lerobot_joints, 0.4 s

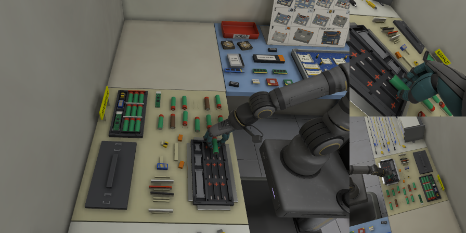R joints -11 -19 -11 138 -9 24 6, 401 3 851, 0 0 -100, 100 -1 0, 14, tips 13 26 105, 20 52 106, 6 52 106. Torso joints 382. Base. Camera 566 480 1558, -3 -64 -76, -100 0 4
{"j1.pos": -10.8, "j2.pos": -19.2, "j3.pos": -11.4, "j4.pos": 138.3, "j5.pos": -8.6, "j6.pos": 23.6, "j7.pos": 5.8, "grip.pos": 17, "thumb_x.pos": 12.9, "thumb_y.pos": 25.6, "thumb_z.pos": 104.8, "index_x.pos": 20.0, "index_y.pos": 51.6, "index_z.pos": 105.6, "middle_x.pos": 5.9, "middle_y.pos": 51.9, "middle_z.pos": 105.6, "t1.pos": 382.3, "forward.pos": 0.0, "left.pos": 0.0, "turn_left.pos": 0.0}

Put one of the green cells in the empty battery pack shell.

{"j1.pos": -10.9, "j2.pos": -18.4, "j3.pos": -11.3, "j4.pos": 139.2, "j5.pos": -8.3, "j6.pos": 22.0, "j7.pos": 6.1, "grip.pos": 0, "thumb_x.pos": 13.9, "thumb_y.pos": 37.6, "thumb_z.pos": 101.6, "index_x.pos": 18.9, "index_y.pos": 45.0, "index_z.pos": 103.6, "middle_x.pos": 5.4, "middle_y.pos": 46.8, "middle_z.pos": 103.2, "t1.pos": 382.4, "forward.pos": 0.2, "left.pos": -0.1, "turn_left.pos": 0.0}
